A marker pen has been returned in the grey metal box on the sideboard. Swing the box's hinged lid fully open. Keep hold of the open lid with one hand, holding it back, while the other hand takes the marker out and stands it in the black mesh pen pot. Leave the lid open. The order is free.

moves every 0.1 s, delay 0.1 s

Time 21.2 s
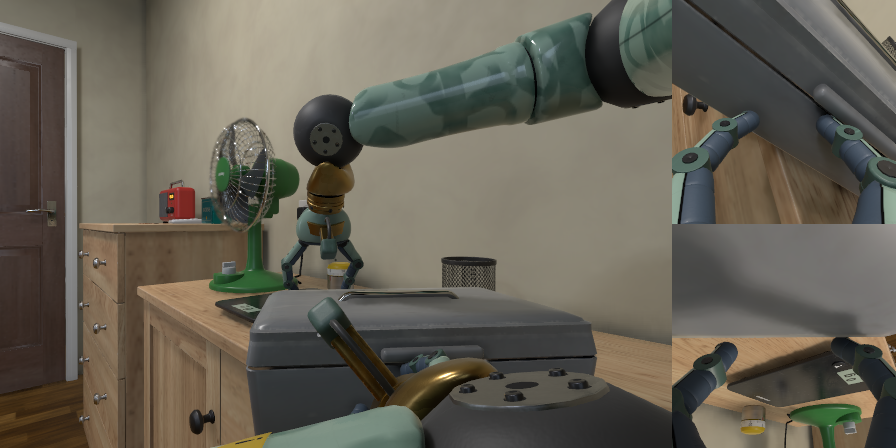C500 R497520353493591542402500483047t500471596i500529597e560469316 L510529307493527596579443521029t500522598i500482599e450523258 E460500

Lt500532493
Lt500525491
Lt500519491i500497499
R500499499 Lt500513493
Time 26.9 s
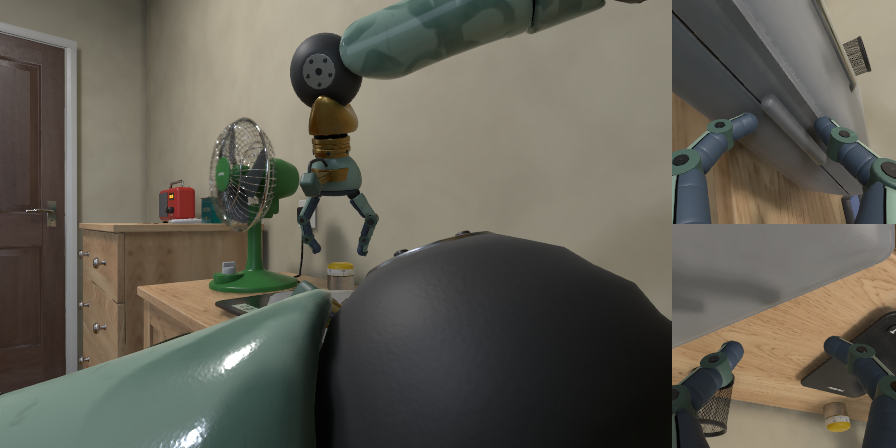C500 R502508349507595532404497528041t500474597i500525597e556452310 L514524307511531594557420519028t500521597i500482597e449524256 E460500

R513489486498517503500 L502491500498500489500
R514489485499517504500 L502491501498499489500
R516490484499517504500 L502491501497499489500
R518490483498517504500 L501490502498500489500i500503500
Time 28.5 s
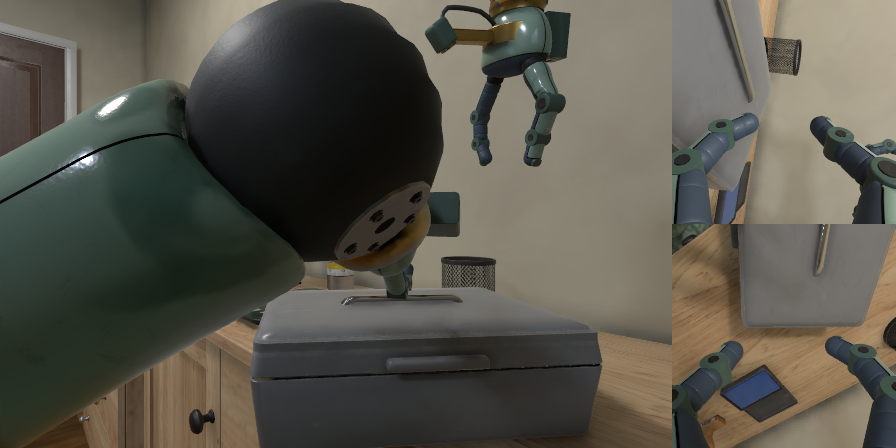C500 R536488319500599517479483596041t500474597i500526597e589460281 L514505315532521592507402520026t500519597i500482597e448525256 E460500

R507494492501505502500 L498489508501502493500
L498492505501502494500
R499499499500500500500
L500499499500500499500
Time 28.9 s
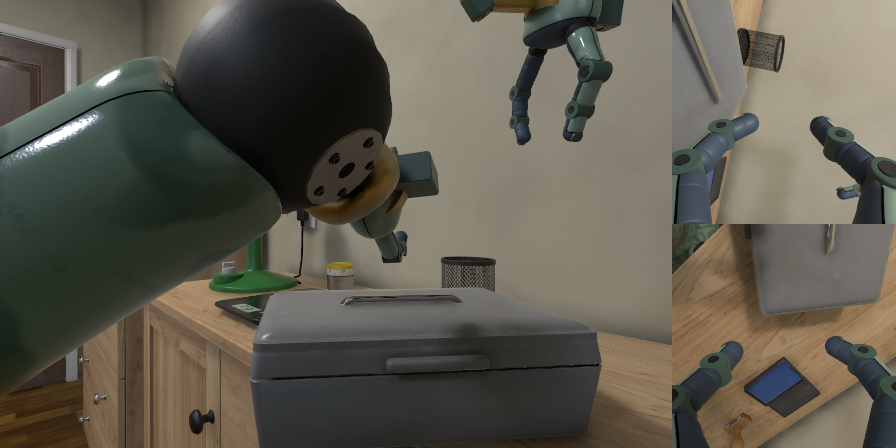C500 R539485315498598518489482598041t500474597i500526597e591460275 L514500319537518591498402520026t500519597i500482597e448524257 E460500

hold
L500499499
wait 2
R500499500
hold
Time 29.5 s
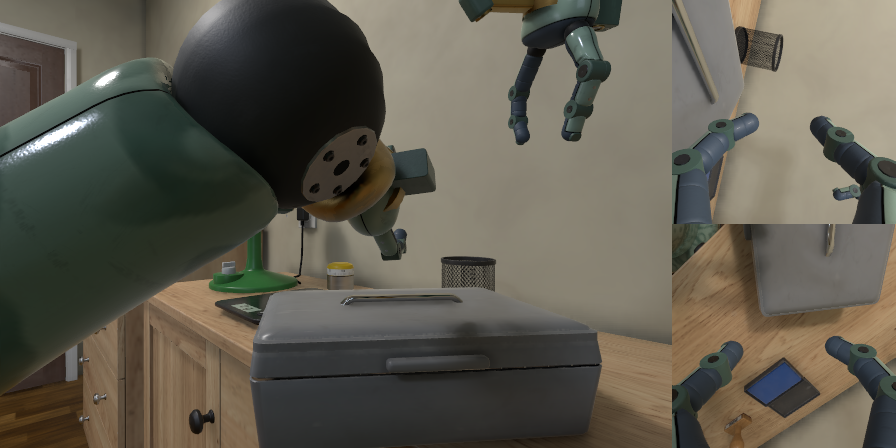C500 R539485315498598517489483598041t500474597i500526597e591460275 L514500319537517591497402520026t500519597i500482597e448524257 E460500

hold
hold
R492503506501493497500t500496500i500504500 L497501490502500505500t500509500i500491500
R485506513502486495500 L495503482503500511500
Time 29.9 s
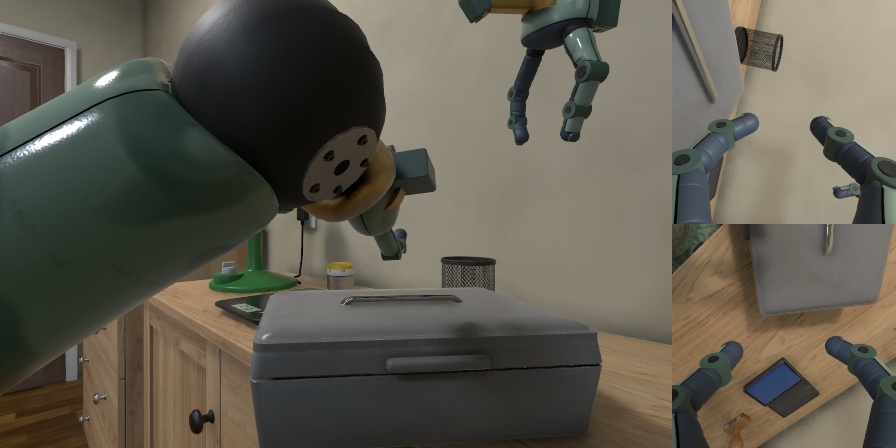C500 R539485316498598518488482598042t500474597i500526597e591460275 L514500319537517591498402519026t500519597i500482597e448524257 E460500

R482508516503483495500i500504500 L493504481504500513500i500492500e490500496
R482508516503483495500 L495505482504500512500
R482507515503483494500 L495507484504501512500
R483507515503483494500 L495509486504502513500
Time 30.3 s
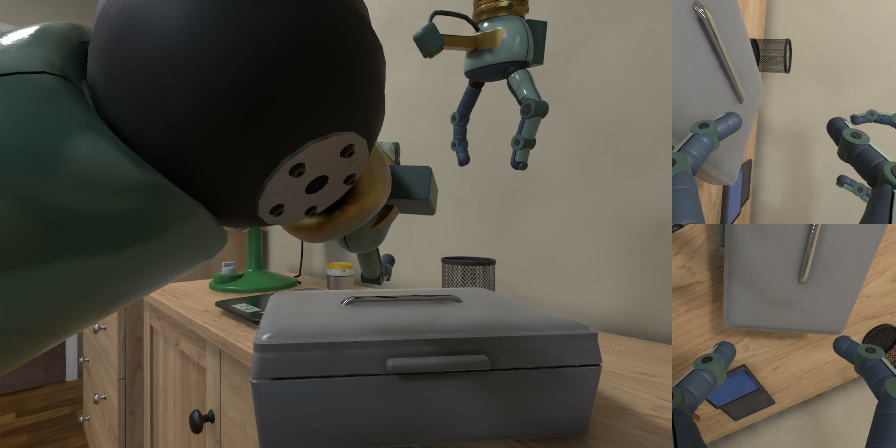C500 R531489324502598521462481591049t500470597i500530597e587461287 L511502311534519592516402514043t500527597i500474597e444524255 E460500

R483508515503483495500 L496510488505502513500
R483509515502483495500 L497511489505502512500
R484509515503483495500 L497511490505501512500
R484509515503483495500 L497512491505501512500
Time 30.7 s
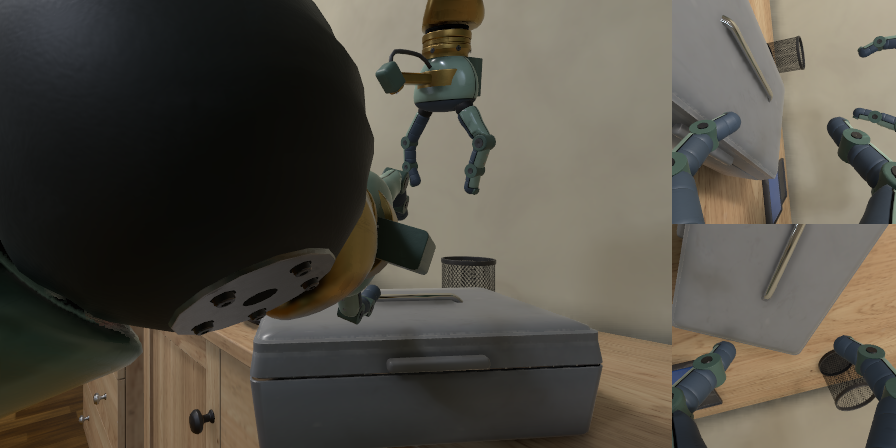C500 R524493331504597525439482577050t500470597i500530597e581462296 L509507307533519593535406507044t500528597i500473597e439523253 E460500

R484509515503483495500 L498513492505500512500
R484509514503483495500 L498514493505499512500
R485509514503483495500 L499515494505498512500
R485509514503484495500 L500515496506497511500
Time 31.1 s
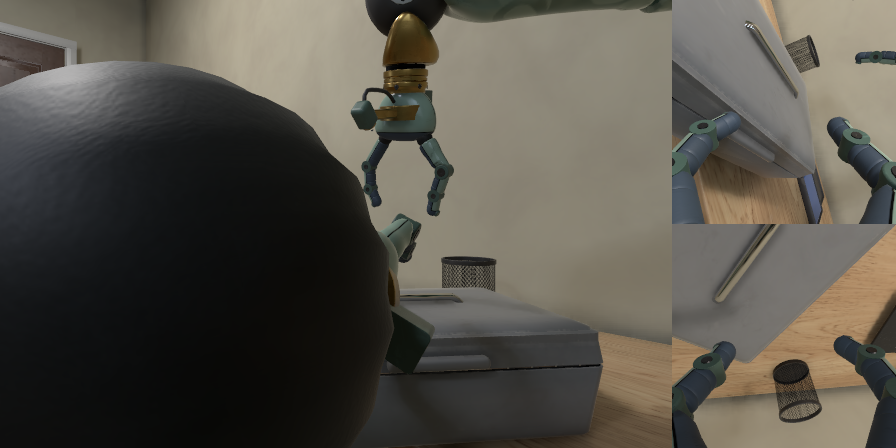C500 R518497337504595530422484561050t500470597i500530597e575458301 L509512304529518594549413501044t500528597i500473597e437522252 E460500

R485510514503484495500 L501514497506496511500
R485511514503483495500 L501514497505495511500
R486511513503483496500 L501514498504494511500
R487511512503483496500 L501514498504494511500
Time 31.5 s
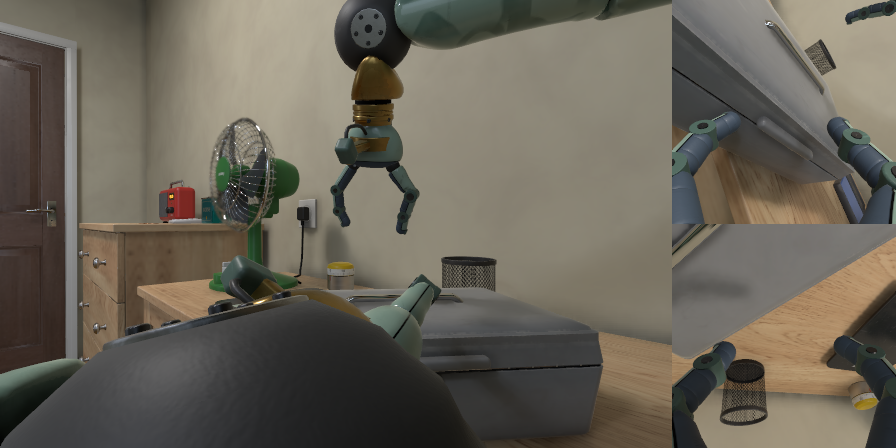C500 R511502345503594535407489536050t500470597i500530597e568455305 L509520303520514597565424498044t500528597i500473597e438524252 E460500

R487512512503483495500 L502513499504494511500
R486514512503483495500 L502513500504494511500
R486516511503483496500 L503513500504495512500
R487517510503483496500 L503513500504495512500
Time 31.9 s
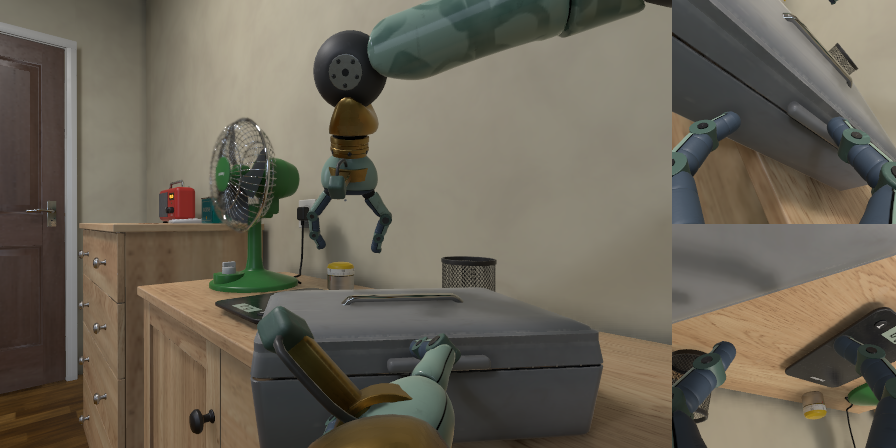C500 R504508351500592539401495511050t500470597i500530597e562454309 L509526303509511599577436500044t500528597i500473597e443525253 E460500

R489517508503485496500 L504512500504496512500
R491515506502488497500 L503511501503497511500
R494509503501493499500 L502506500502498507500
R498502500501497500500
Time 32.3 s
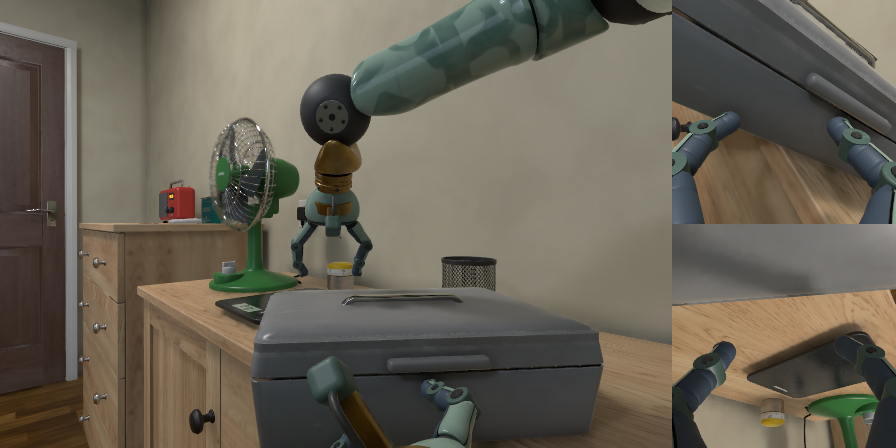C500 R500515354496591542400500491050t500470597i500530597e557455312 L510531304502507600586449501044t500528597i500473597e447526255 E460500

R500499498
hold
L500500499
hold
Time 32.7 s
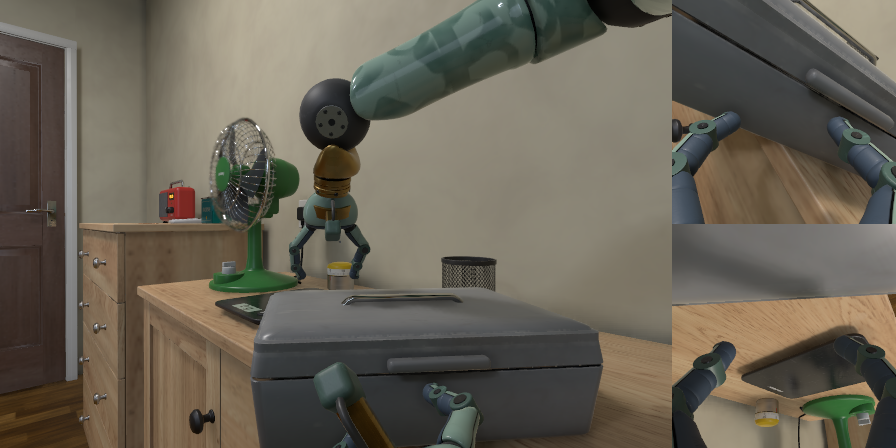C500 R500516355495591542401500489050t500470597i500530597e556455312 L511531304502506600587451502044t500528597i500473597e448526255 E460500

R500503498 L500499501
R500510497 L500500504
R501512496 L500500506
R501510494 L500499505
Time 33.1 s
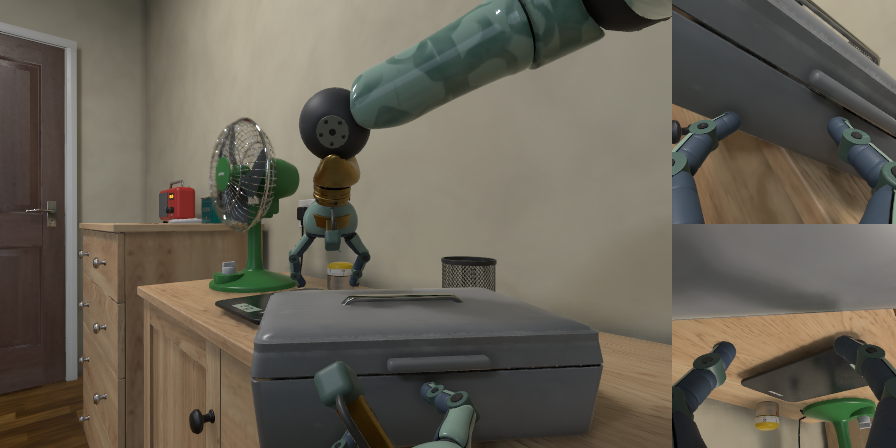C500 R500519354495591542401500489050t500470597i500530597e556456313 L511532306502506600587451502044t500528597i500473597e448526255 E460500

R501506493 L500499503
R500503493
R500501494 L500498500500501500500
R500501494 L499498501500504500500
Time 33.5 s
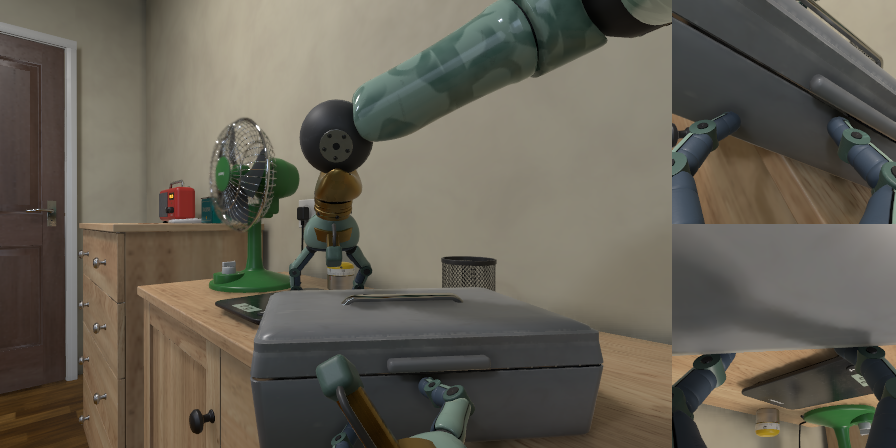C500 R500522352495590542401500489050t500470597i500530597e556457313 L511532307502506600587451502044t500528597i500473597e448525255 E460500

R501501494 L499499502500504500500
R501502493 L499499503501502499500
R501502492t500499500 L499498505
L499498505500500499500
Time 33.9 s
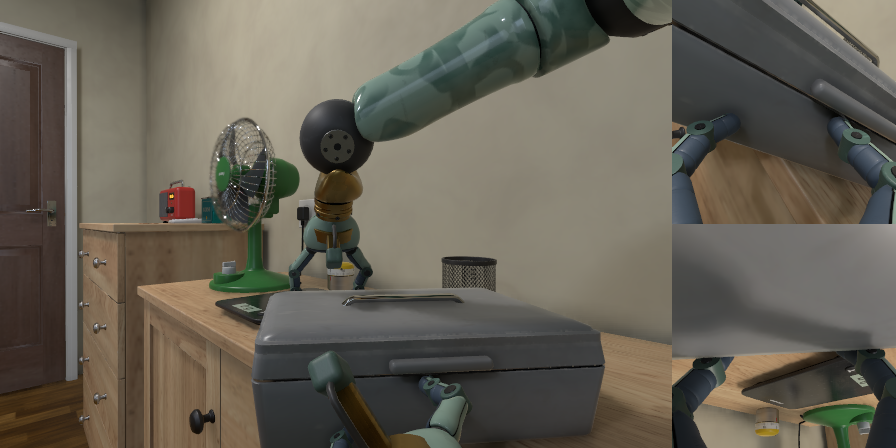C500 R500522351495590543401500489050t500470597i500530597e557457313 L511531308506506600586450498043t500528597i500473595e446525255 E460500

Li500499503
hold
hold
Ri500501500 L500498506501501496500t500510500i500487503
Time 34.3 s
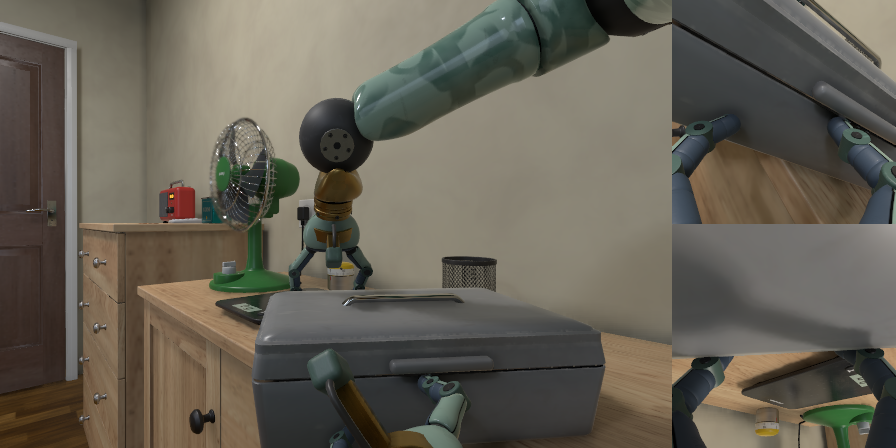C500 R500522351495590543401500489050t500469597i500530597e557457313 L511531308505507600586449499043t500528597i500474595e447525255 E460500

L500497507501502492500i500485503
L500496507501502488500t500511499i500483502
R501503494 L499494508501502485500t500513499i500483502
R501503495i500501500 L498493508501502486500t500515499i500484501
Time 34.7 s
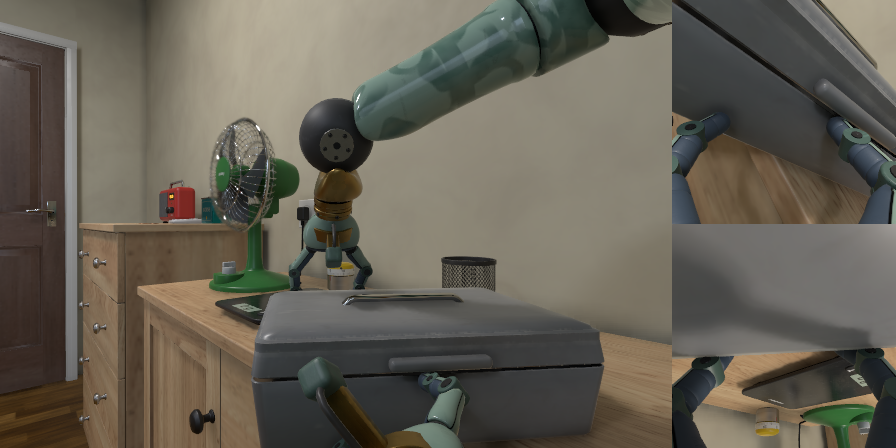C500 R500522351495590543401500489050t500469597i500530597e556457313 L511531308507508599579439499050t500527597i500467596e446526254 E460500

R501503495 L497493506501502488500t500517498
R501502496i500501500 L498495504501500492500t500517497
R501501497 L499496502502498496500t500516497
R501501497 L499497502t500514497i500489498
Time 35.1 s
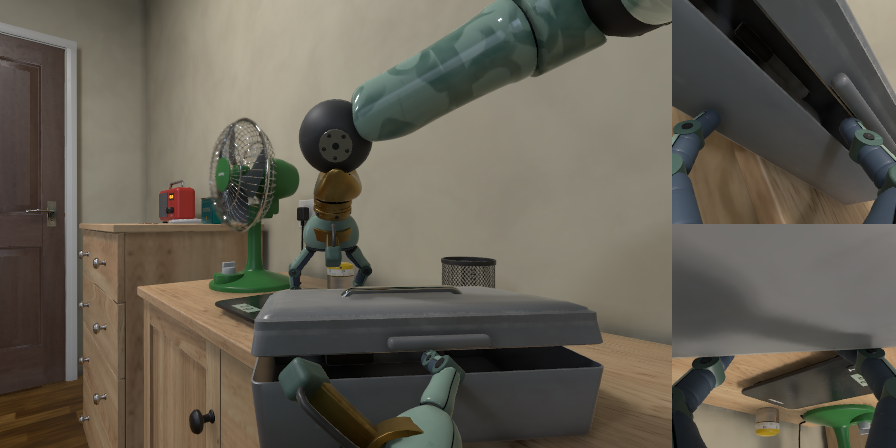C500 R500522352495591542401500489050t500470597i500530597e556457313 L511530308508508599569428501065t500535596i500460598e446528253 E460500

Lt500504500i500496500
Rt500499499 Lt500484500i500524502
Lt500469496i500546496
L499498501501500500500t500464490i500559486
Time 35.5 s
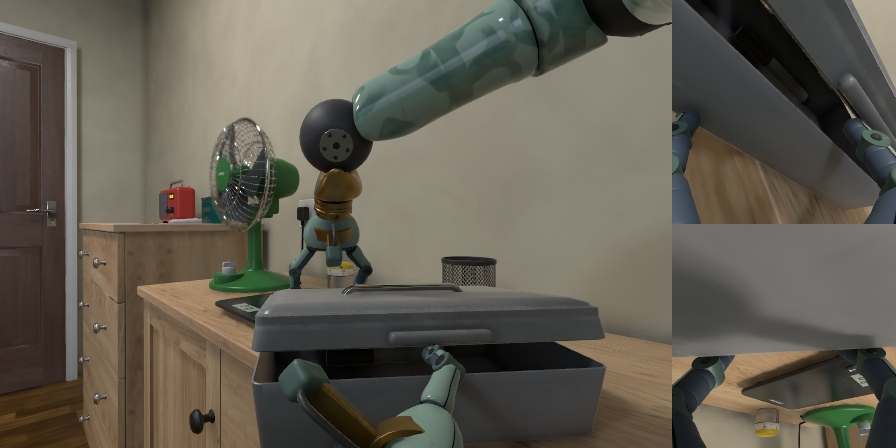C500 R500522352495591542401500489050t500470596i500531597e556457313 L511530308507507600569428500072t500536596i500453597e447528252 E460500

Lt500477492i500554484
Lt500524504i500489499
Lt500531507i500464505
Rt500499501 Lt500529504
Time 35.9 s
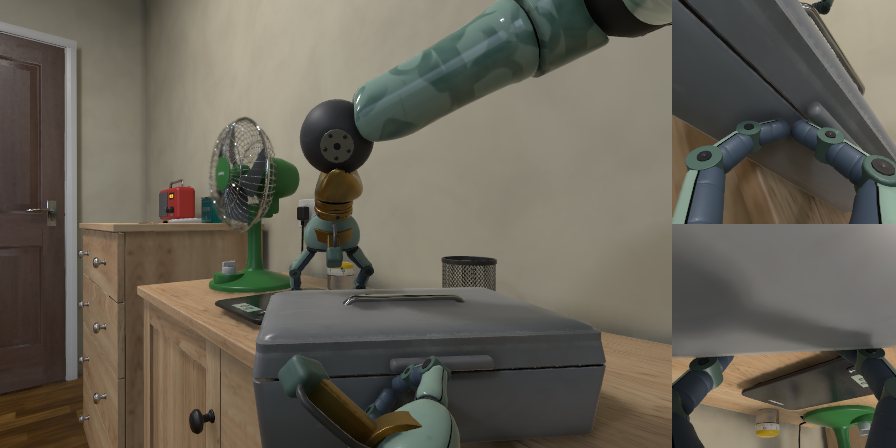C500 R500522352495591542401500489050t500469596i500530597e556457313 L511530308507507600569428500010t500512593i500491595e447528252 E460500

Lt500528501i500472500
Rt500500501 Lt500529499i500474499
R500500497 Lt500531497i500476498
Lt500529495i500480497
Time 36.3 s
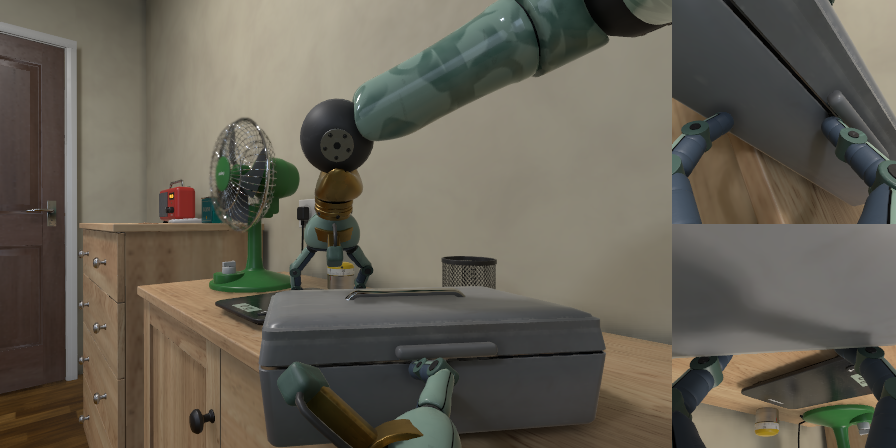C500 R500522352495590542401500488051t500469596i500530597e556457313 L511530308507507600569428500044t500524597i500470596e447528252 E460500

Ri500501499 Lt500527494i500486497
Rt500501500 Lt500526493i500491498
R501500497500501500500 Li500506502
Rt500501500i500500501 Lt500510496i500511503
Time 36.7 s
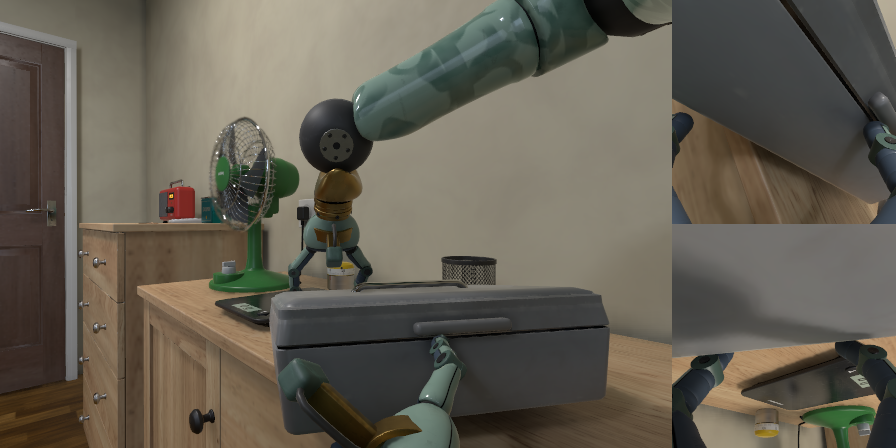C500 R500522351495591542401500488051t500469597i500531596e556457313 L511530308507506600570428500083t500546594i500451594e446528252 E460500

Lt500507498i500511503
Lt500505499
Ri500499500 Lt500503500
Lt500501500i500502500
Lt500499500
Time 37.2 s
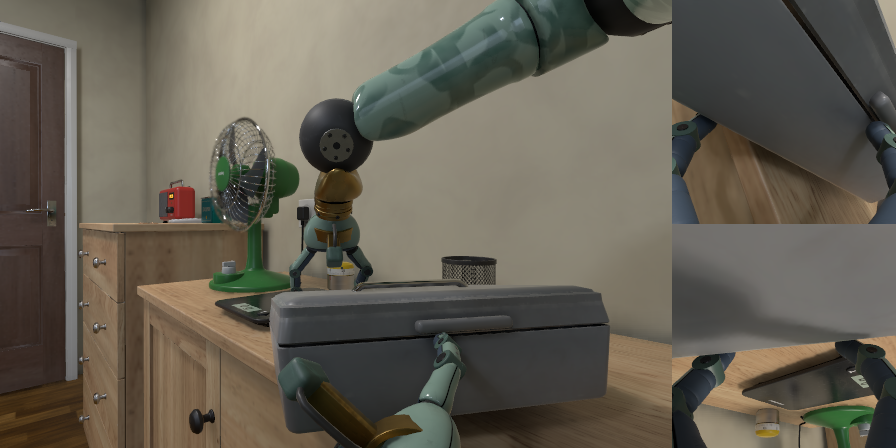C500 R500522351495591542401500489051t500470597i500531597e556457313 L511530308507506600570428499075t500547595i500461597e446528252 E460500

Lt500498500
Lt500498500
Lt500501500i500495500
Lt500510500i500488500
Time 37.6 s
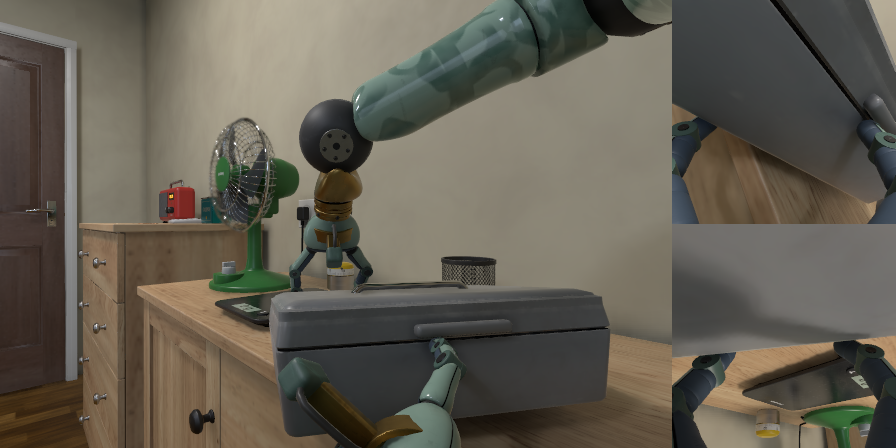C500 R500522351496591542401500489050t500470597i500530597e556457313 L511529308507506600570428499069t500542595i500462597e446528252 E460500

Lt500512499i500488499
Rt500499499 L500499499t500512498i500495500
Lt500511496
L501498498500499500500
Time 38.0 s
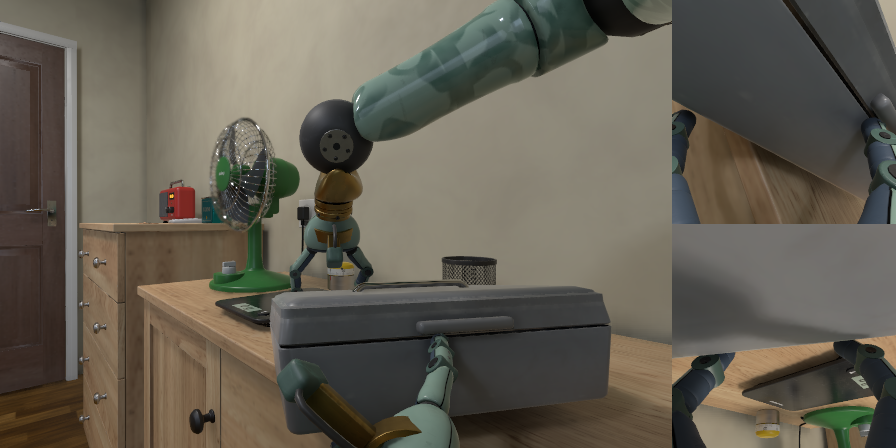C500 R500522351496591542401500489050t500469596i500530597e556457313 L511530308507506600569428499083t500546598i500451596e446528252 E460500

R500499499 L501498498500497500500t500510495i500501500
L501498496500494499500
L501498495500490499500
Rt500500501 L501498495500488500500
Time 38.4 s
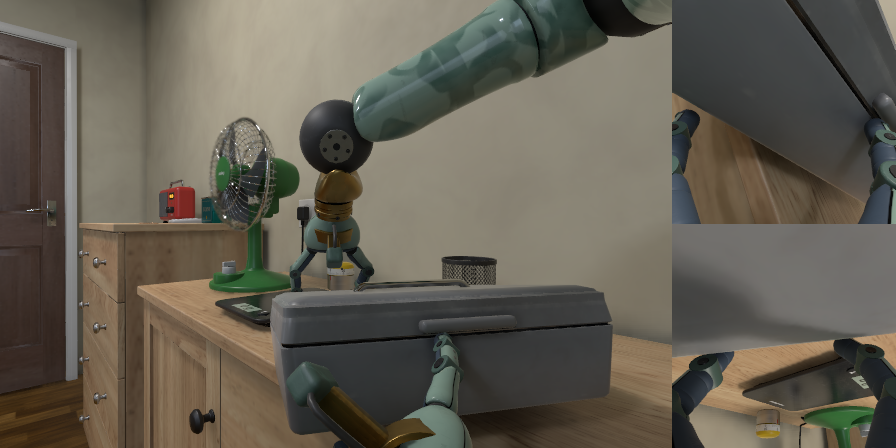C500 R500522352496591542401500489050t500469596i500530597e556457313 L511530307501506600569428504083t500547597i500453597e448529252 E460500

L501498494500488501500
L501498496500491502500
hold
L500498498t500508496
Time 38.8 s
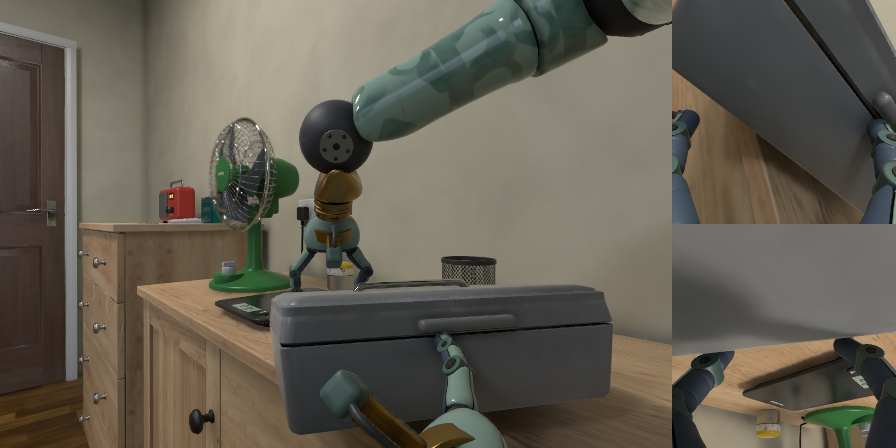C500 R500522351496591542401500489050t500469597i500530597e556457313 L511529306486507599570430515083t500548597i500453597e455531252 E460500

hold
Lt500505497i500503500
R500498499 L500498499501499498500t500490500i500512500
R500498500 L500498498501498498500t500488500i500512500
R500498500 L498499498501497499500t500488500i500511500
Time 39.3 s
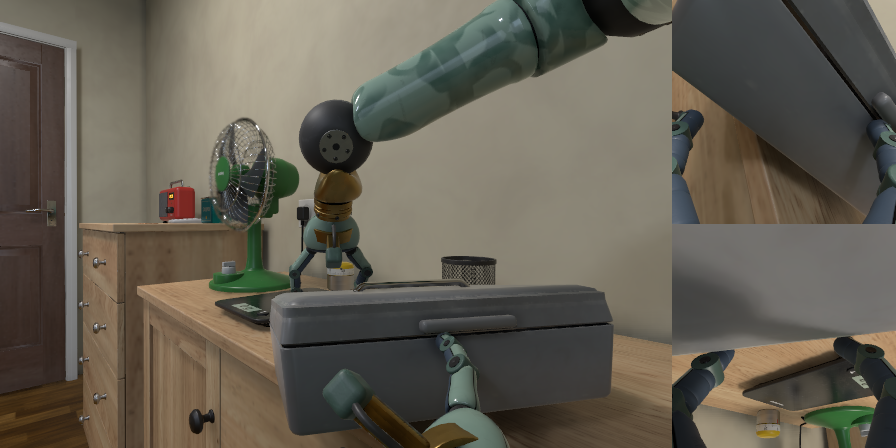C500 R500522352495591542401500489050t500469597i500530597e556457313 L511529306485507599569430515079t500546596i500457597e456531252 E460500

R499498500 L496500499500498501500t500492500i500511500
L495500499499499503500t500496500i500505500
L495500499499500505500t500497500i500505500
R500499499 L495500499499502507500t500498500i500503500
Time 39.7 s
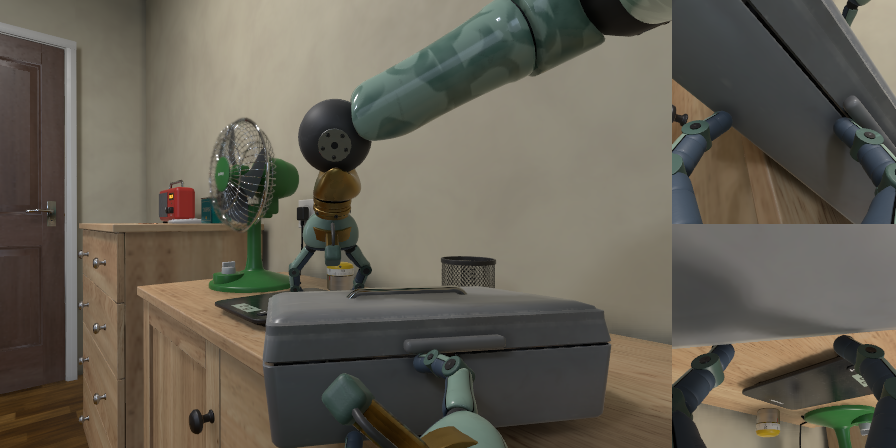C500 R500522352496591542401500489050t500469597i500530597e556457313 L510530305483506598570431517049t500529596i500470597e456532252 E460500

L495500500499503508500t500503501i500511499
L496501500499504509500t500491499i500528492
L498501500499504509500t500503500i500499500
L499501501499504509500t500505500
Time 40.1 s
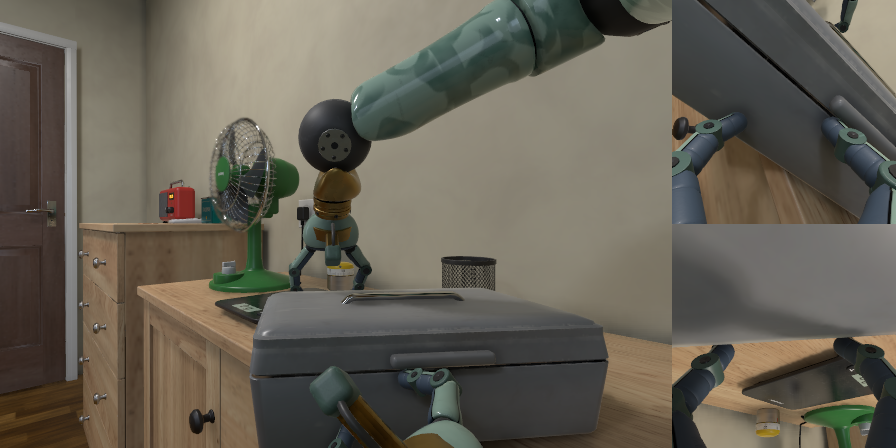C500 R500522352496591542401500489050t500469597i500530597e556457313 L509530306486506599579440515031t500523596i500481596e453530253 E460500

L500501502499506509500t500510501
R500499498 L502502502499508507500t500510501
R501500498 L504502503499509504500t500509501
R501501496 L504501504500509501500i500499500
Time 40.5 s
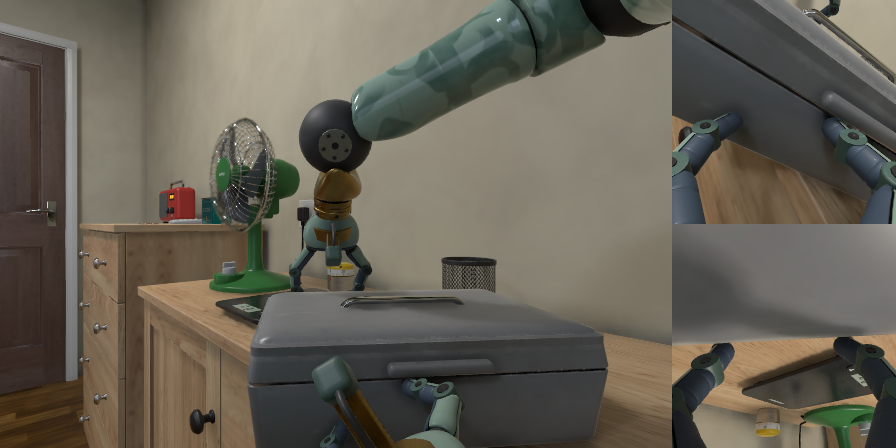C500 R500521352496591542401500489050t500469597i500530597e556457314 L509531306493506600586450509039t500525596i500474597e449527255 E460500

R500501495 L504499504500508499500
R500501495 L502499505500505498500t500497500i500507500
R501501494 L501499506500503497500t500486498i500521497
R501501493 L500499506t500476494i500535489
